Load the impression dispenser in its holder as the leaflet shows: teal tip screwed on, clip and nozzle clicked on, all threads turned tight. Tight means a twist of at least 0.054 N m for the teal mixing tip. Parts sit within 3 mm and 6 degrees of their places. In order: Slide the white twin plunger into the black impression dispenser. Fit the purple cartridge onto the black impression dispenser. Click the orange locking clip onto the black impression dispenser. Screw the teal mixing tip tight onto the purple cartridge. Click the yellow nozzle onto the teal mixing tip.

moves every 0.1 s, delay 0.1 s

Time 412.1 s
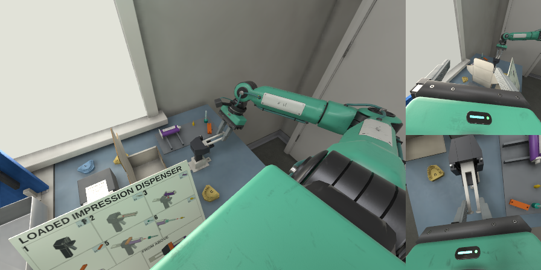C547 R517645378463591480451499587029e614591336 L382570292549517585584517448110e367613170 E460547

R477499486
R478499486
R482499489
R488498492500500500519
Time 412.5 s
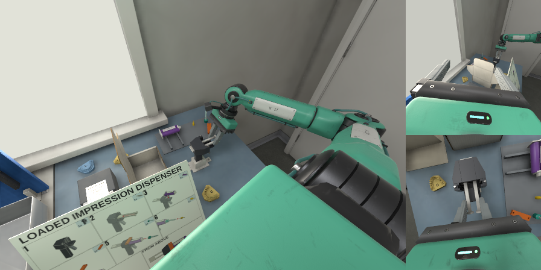C547 R507645373463591480451499587029e609597338 L382570292549517585584517448110e367613170 E460547

R494499495
hold
hold
R502499500
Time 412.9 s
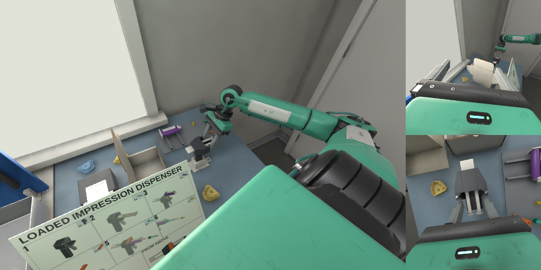C547 R504644371463591480451499587048e607600339 L382570292549517585584517448110e367613170 E460547

R505499502
R509499504
R516498507
R520498510500501500500
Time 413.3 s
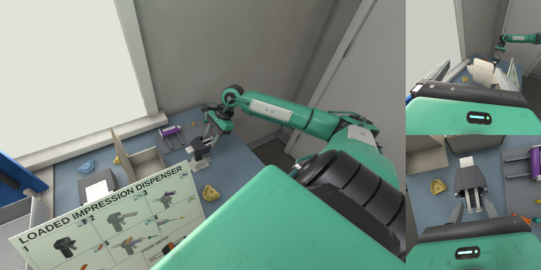C547 R506645372463591480451499587048e608598338 L382570292549517585584517448110e367613170 E460547

R518498508
R513499505
R507499502
hold
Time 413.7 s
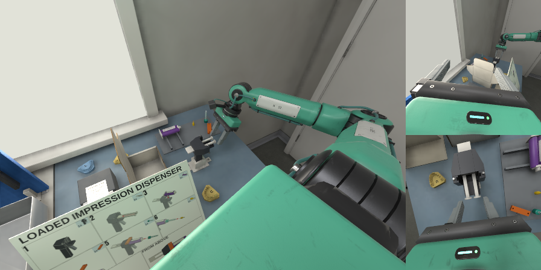C547 R513644376463591481451499587048e612593337 L382569292549517585584517448110e367613170 E460547

hold
R500499499500500500493
hold
hold
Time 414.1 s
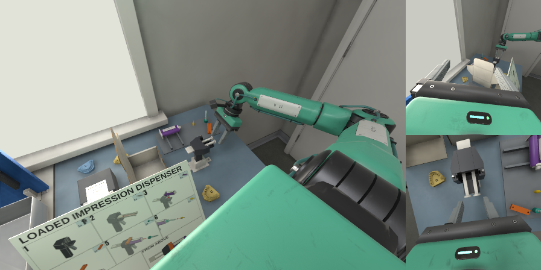C547 R513644376463591480451499587041e613592337 L382570292549517585584517448110e367613170 E460547

R500499499500500500493
hold
R500499499500500500493
hold
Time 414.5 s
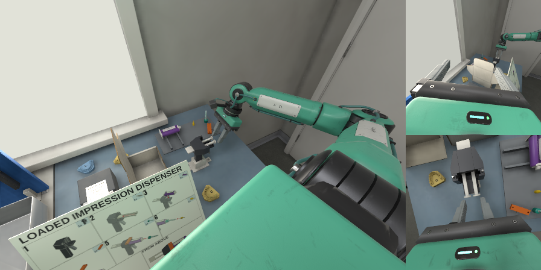C547 R513644376463591480451499587027e612592337 L382570292549517585584517448110e367613170 E460547

R501499498500500500493
hold
R501499499500500500496
hold
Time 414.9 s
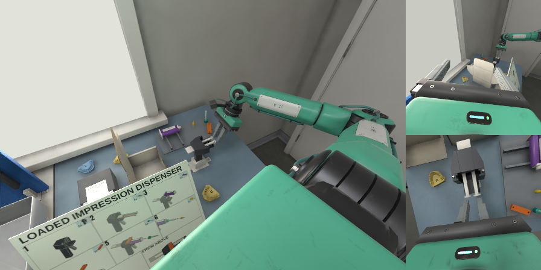C547 R513644376463591480451499587016e612592337 L382570292549517585584517448110e367613170 E460547

R500499499
hold
R496499496
R491499494
R484499490
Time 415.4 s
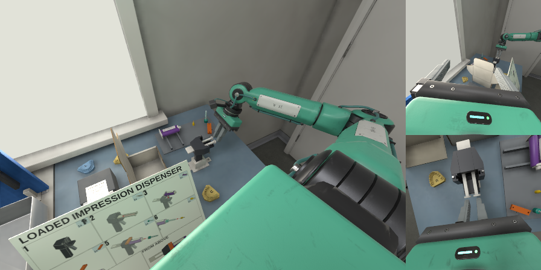C547 R512644376463591480451499587016e612593337 L382570292549517585584517448110e367613170 E460547

R480499488
R480499487
R483499489
R488499492
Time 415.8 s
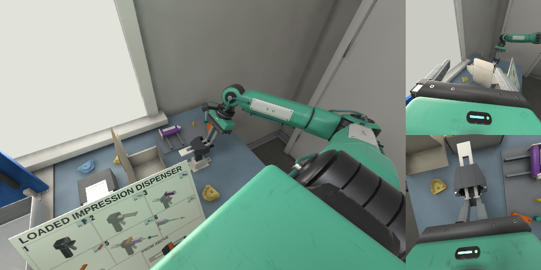C547 R505644371463591480451499587016e608598339 L382570292549517585584517448110e367613170 E460547

R492499495
R496499496
hold
hold
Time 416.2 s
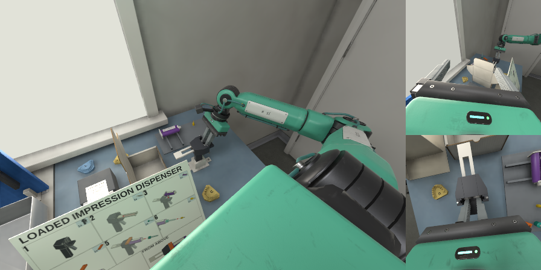C547 R501644369463591480451499587016e605601339 L382570292549517585584517448110e367613170 E460547

R503493501
R506487504501500500540e502496501
R508480507501500500540e502493502
R506476511500500500538
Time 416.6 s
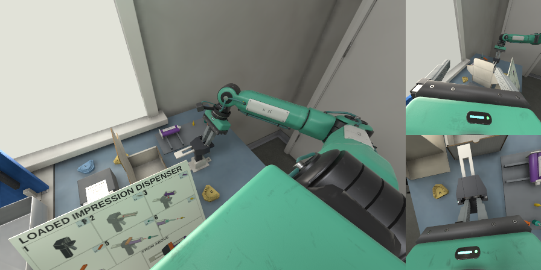C547 R502642370463591481451499587026e606600339 L382570292549517585584517448110e367613170 E460547

R496477524
R484479537
R469482551
R499502503500500500500 B500500500
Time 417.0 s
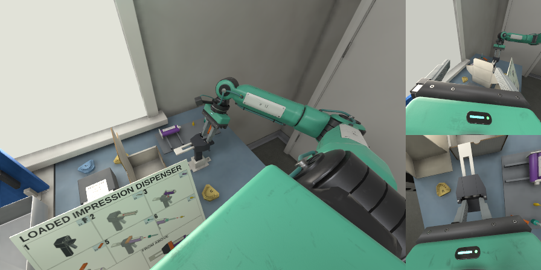C546 R501639373467591475449505586029e600602344 L382569293549517585584517448110e366613172 E460547

hold
R499502503
hold
hold
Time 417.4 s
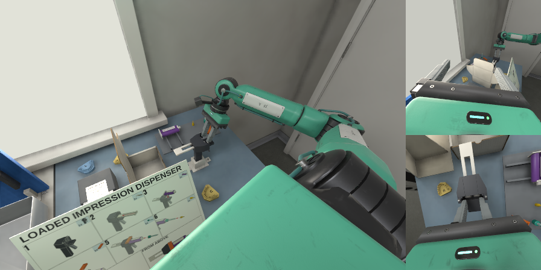C547 R502639372467591475449505586030e601601343 L382570293550517585584517448110e367614172 E460547

R498501504
R499501503
R499501502
R500500501
